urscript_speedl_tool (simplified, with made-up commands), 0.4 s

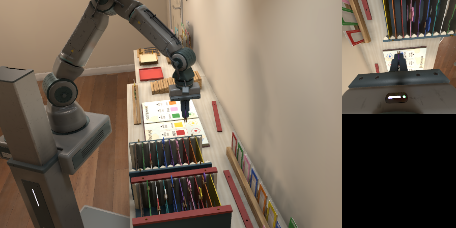R 21 634 1039, 0 100 1, -99 0 -12, 2. Base. Camera 847, -3 52 85, 100 5 0

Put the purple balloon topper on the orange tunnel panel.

speedl(in_tool([0.163, -0.013, 0.009, 0.00, 0.00, 0.00]), a=5)
rq_move(255)
set_base([0.000, 0.000, 0.000])
